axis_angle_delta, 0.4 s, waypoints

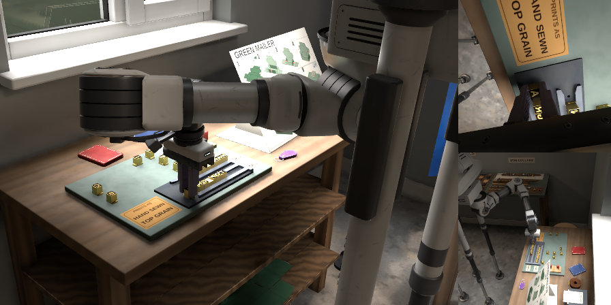R 609 8 47, 0 0 -100, 100 4 0, 17. Base. Camera -117 678 618, 60 -67 -44, -73 -68 3

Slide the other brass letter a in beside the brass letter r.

position: 0.1 -2.3 -0.1; rotation: -0.71 0.22 -0.67 0.2; gripper: 0.0
base: 0.0 0.0 0.0
